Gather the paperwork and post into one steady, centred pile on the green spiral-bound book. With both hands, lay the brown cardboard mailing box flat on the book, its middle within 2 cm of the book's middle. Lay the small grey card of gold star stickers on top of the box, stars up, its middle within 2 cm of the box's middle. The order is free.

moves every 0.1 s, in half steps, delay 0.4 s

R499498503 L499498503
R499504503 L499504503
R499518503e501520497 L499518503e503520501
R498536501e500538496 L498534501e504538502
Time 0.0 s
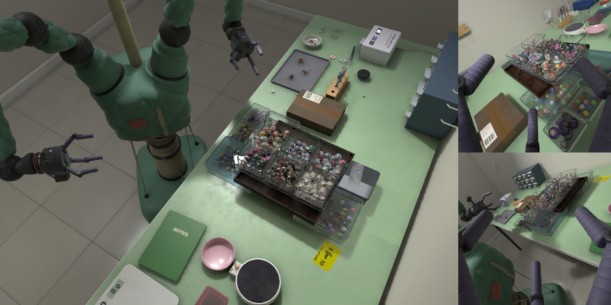C555 R391707399597508522522495403102e320640446 L509723505530507405405490469102e492632553

R498548501e501552497 L498548501e503552501
R498548501e499554498 L498548501e502552499
R498536501e499544503 L498538501e495542496
hold
R499506503
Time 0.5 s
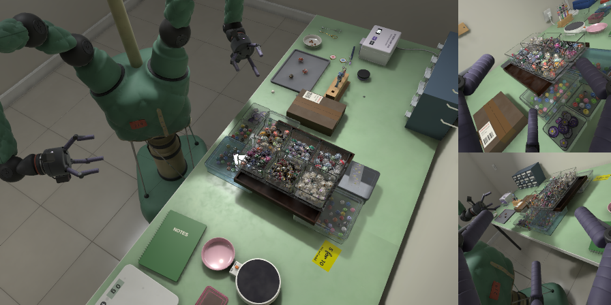C555 R391710399597508522522495403102e320642445 L509726505530507405405490469102e492635553

hold
hold
hold
hold
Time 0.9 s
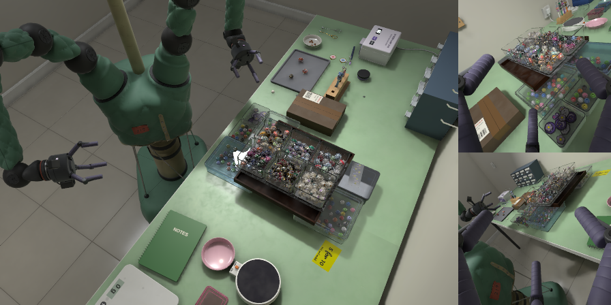C555 R391717399597508522522496403102e320650445 L509733505530507405405490469102e492642553

R522502517498498501500 L512500497504506495497
R546506536494496501496 L528504493510514489492
R575512558490492503500 L546508487516524484500
R595514572489490504494 L557512483518528480487
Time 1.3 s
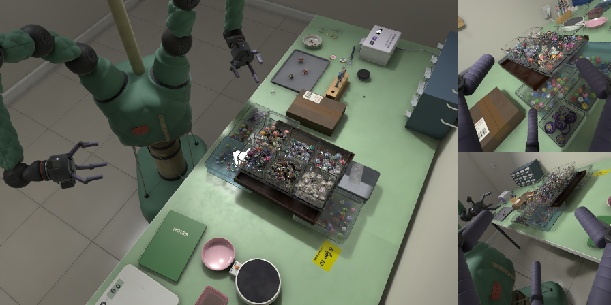C555 R391717399597508522522495403102e320650446 L509733505530507405405490469102e492642553

R606516579487488505500 L564514479519532477500
R612518585487488505493 L568514477523534475490
R613520587487488505500 L570514478524536474500
R614520589488488507500 L570514478524536474495
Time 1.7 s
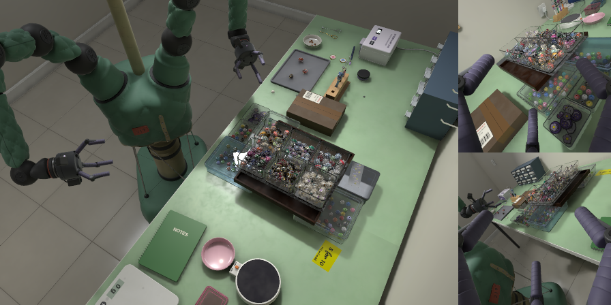C555 R397719403597509523524493403102e322649446 L512734504525510404403496474102e492642551

R614520589488488507500 L570514478524534474500
R616518588485488506495 L570514478524534474495
R616518588487488505500 L571514479524534474500
R615518586487488505500 L571514479524536474495
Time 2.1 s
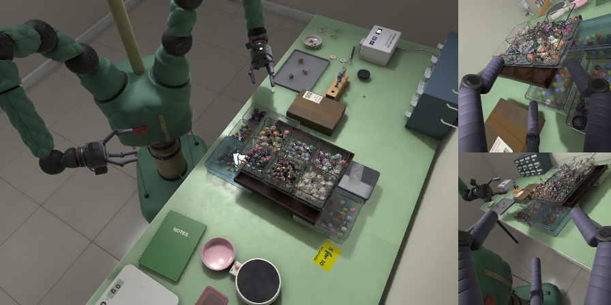C555 R415722416595514529531487406093e331646447 L523737500508519402401511494083e495641547

R615520586487488505500 L571514479524536474500
R615520586487488505495 L571514479524534474494
R615520586485490506500 L571514479524534474500
R613520587487490505500 L571514479523534473495
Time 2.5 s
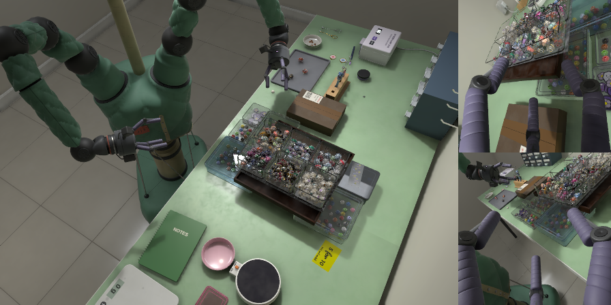C555 R434725430592520534538482409088e342644448 L535740496492532406404524516073e500643544

R615518586487490505500 L571516479523536473500
R615520586487488505495 L573516478523536473495
R615520586487488505500 L573520478524536474500
R617518585486488504500 L573520478524534474495
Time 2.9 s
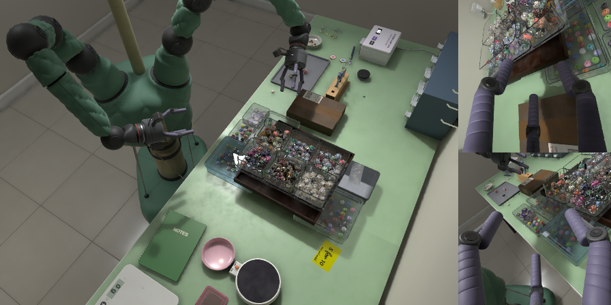C555 R453729443589525539545477414083e356644450 L547743493480547414414533538061e505646540

R616518588486488504500 L572522481524534474500
R616520588487488505495 L572524481524534474495
R615522586487490505500 L572526481524536474500
R617524585487490505500 L574528480524536474495
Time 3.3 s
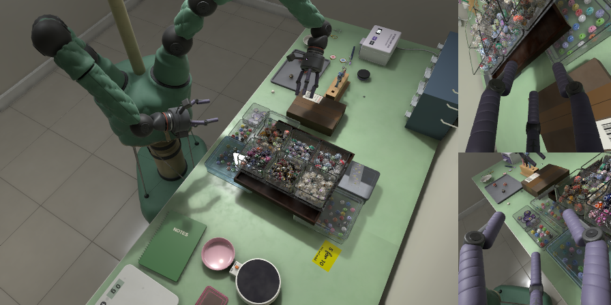C555 R472733457585532543551472419078e371645454 L559746489471561426429538559051e511651536

R617526585486490504500 L574530480523536473500
R617528585486488504496 L574530480523536473495
R614530584487488505500 L572534481522536474500
R613532582487488505500 L572534481523534475496
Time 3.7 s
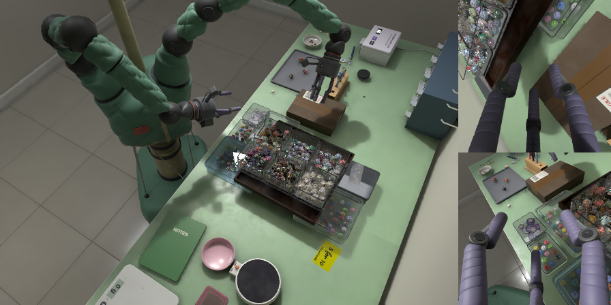C555 R491737471580538546558468425073e387647460 L571750486467574442448537577040e517658530

R613536582487490505497 L570536480523532475500
R613540582486490504495 L565534481521530476497
R613540582486490504500 L555530484518528480500
R612540581488490503500 L549526488517524481500
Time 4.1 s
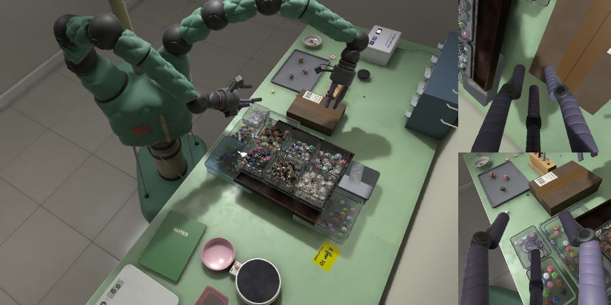C555 R510742484576544548564464432069e404652469 L584756482469586459471532590029e523669523

R607538577489490504500 L541520490514520485500
R598536573490490503497 L530516492511516487500
R587532565490492503500 L518508494
R576528555492494502500 L504502500502504496497
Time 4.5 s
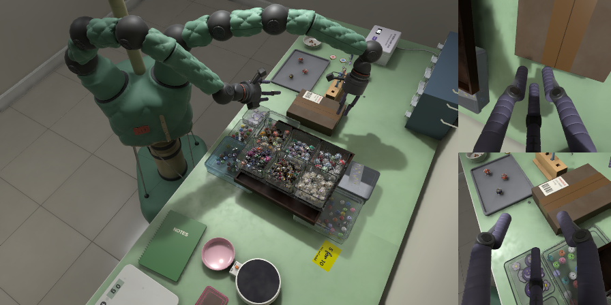C555 R528749498571550550569462439064e419661478 L595762479474593475491524597022e528683515

R561522545492496502500
R549516536494496501500
R531508521
R516502512
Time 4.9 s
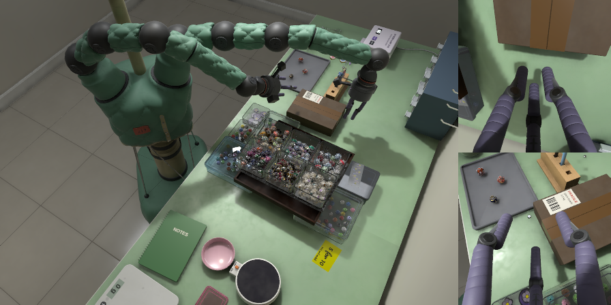C555 R545755510567555551574460446061e431673487 L602766477479596484502517598022e530695509

hold
R498494501
hold
hold
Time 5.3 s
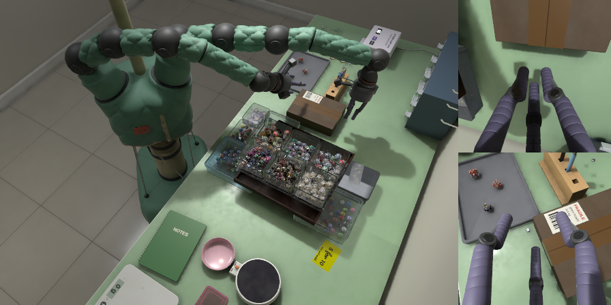C555 R554759516564558550576459449061e437682492 L602766477479596484503517599019e530697509

hold
hold
R497496502
hold
R495494503
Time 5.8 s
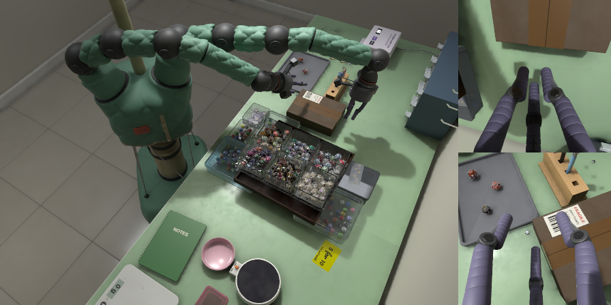C555 R555759516565557550576459449061e438683493 L602766477479596484503517599019e530697509

R495492503
hold
R495494503
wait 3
R496512500 L492512502
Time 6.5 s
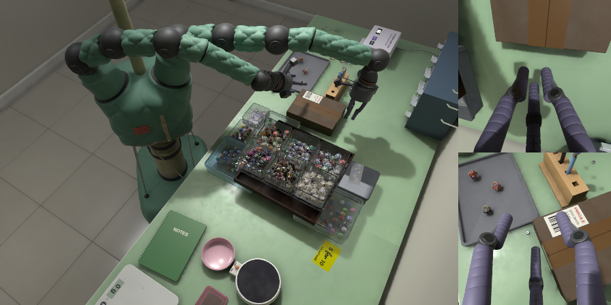C555 R555759517565557550576459449062e437683493 L602766477479596484503517599019e530697509

R494526501 L489526502
R491544501 L485544502
R491550501 L485548502
R491548501 L486546504
R489542502 L488540503
R494524501 L490524503
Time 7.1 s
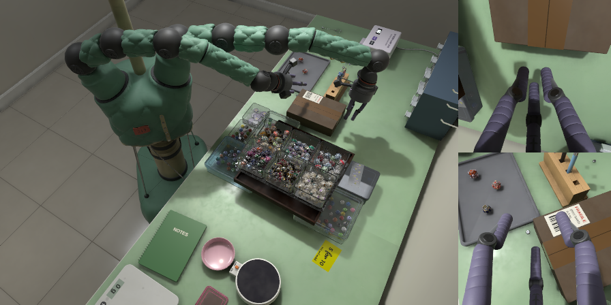C555 R554760517565558550576459449061e438683493 L602768477479596484503517599019e530697509

L492510502
hold
hold
hold
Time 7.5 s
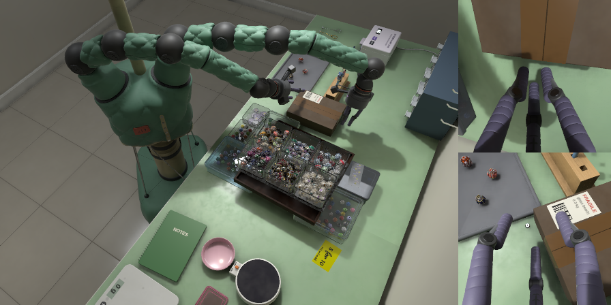C555 R553769517564558550576459449061e438688492 L600776477479596484503517599019e530698509

hold
hold
L492492502
L490490503
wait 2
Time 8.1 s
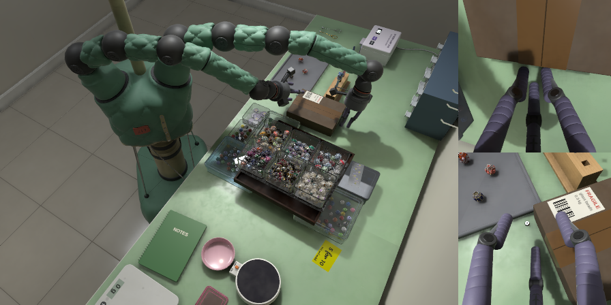C555 R553770517565557550576459449061e439690492 L600778477479596484503517599019e530698509

L493496504500502500500
L495496503
hold
hold
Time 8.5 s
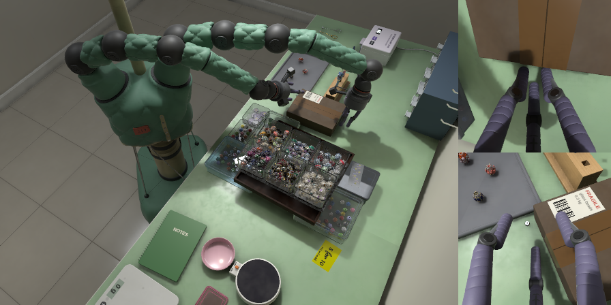C555 R553770517565557550576459449061e439690492 L600777477479596484503517599019e530696510

R503498498 L490496506
R513498490 L479498512
R520500486 L472498516
R521498485 L471496517
R513498490 L476494514
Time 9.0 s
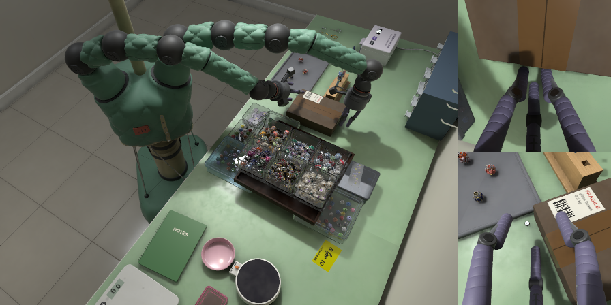C555 R553770517565557550576459449061e439690492 L599777478479596484504517599019e530696510

hold
R509488492 L483494510
R509478492 L484488509
R509458492 L484470509
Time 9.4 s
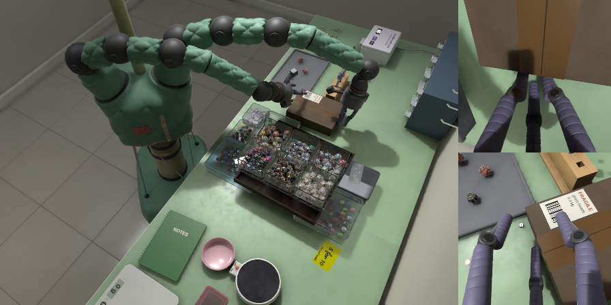C555 R556771515564558550576459449061e440693492 L597777479479597484504517598019e529690512

R508434493 L486446508
R506406490496502493497 L486420508
R505384488496502493497 L485400506
R500378484496502493497 L479392500
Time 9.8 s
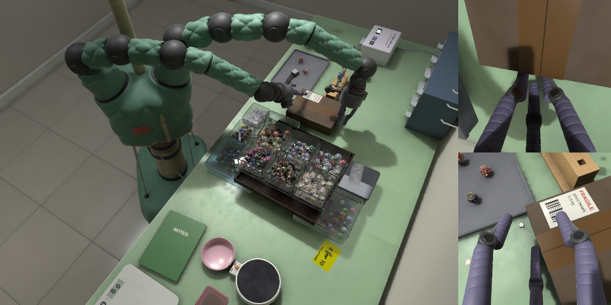C555 R556771515563558552577462449061e440694492 L596776479481597483503518598018e528686512

R494376478 L474392495
R486388469 L465402488
R480402461 L459416482
R482428464 L462440483
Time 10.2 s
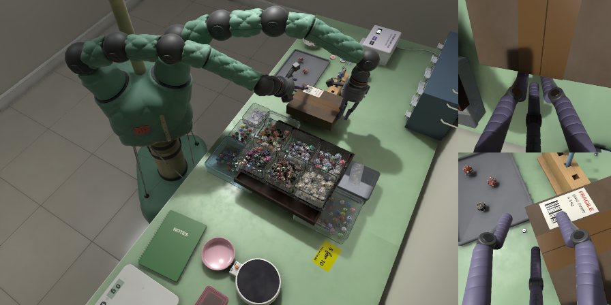C555 R556761515563558551577462449061e439686492 L596766479481597483503518598018e526680513

hold
hold
hold
hold
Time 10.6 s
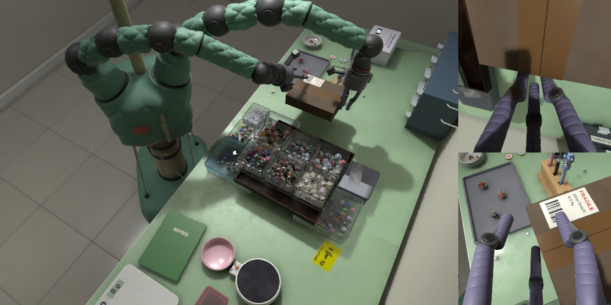C555 R553745512563558551577462449060e434674490 L593750476481597483504518598018e523670513

R506484490
R501480486 L482494506
R490468476 L472480496
R477452460496500493500 L458466480502500503500
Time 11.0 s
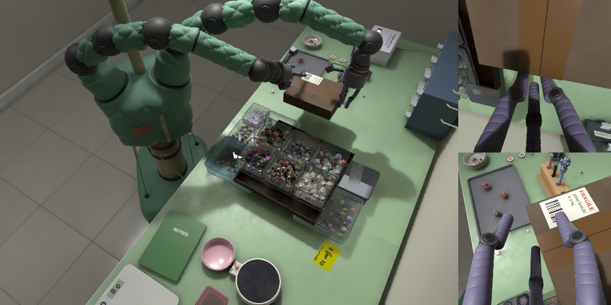C555 R552741510563558551577462449059e433670489 L591746474481597483503518598018e521667512

R460438443 L441452463
R443432427 L426446448
R429432414496500493500 L411446434505500504500
R418440402 L402452423503498505500
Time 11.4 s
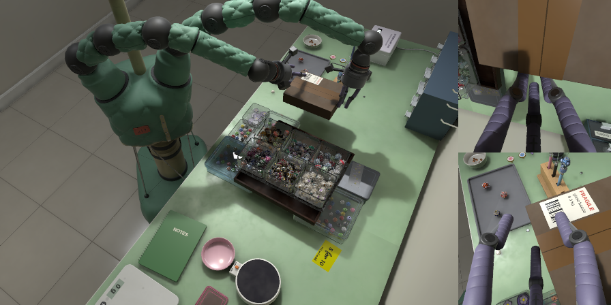C555 R551740510563558551577462449060e432669489 L591745474481597483503518598018e521666512

R411450395494498494500 L393464416503498505500
R406464390 L389476412
R403476390494498494500 L388486410503500505500
R402482388496498493500 L385494410503500505500
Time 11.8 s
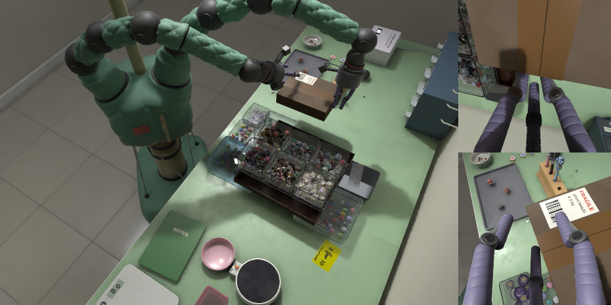C555 R542732501563558552577462449060e425660483 L582737466482597483503518598018e515656511

R402486388 L385496410503498505500
R402488388 L385498410
R402488388494498494500 L385498410
R402488388 L385500410503500505500
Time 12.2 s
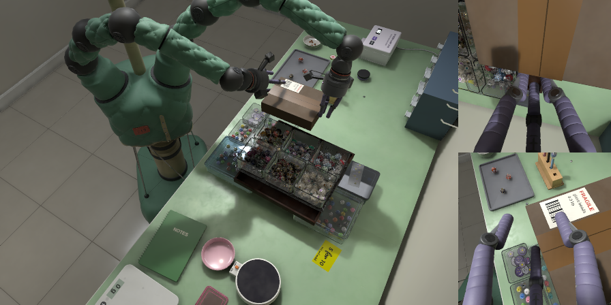C555 R526728486562558553578462450059e413651473 L567733451482597482501518598018e507648508

R402488388494498494500 L384500408
R402488388 L384500408503500505500
R402488388 L382500409504500507500
R402488388494498494500 L382500409
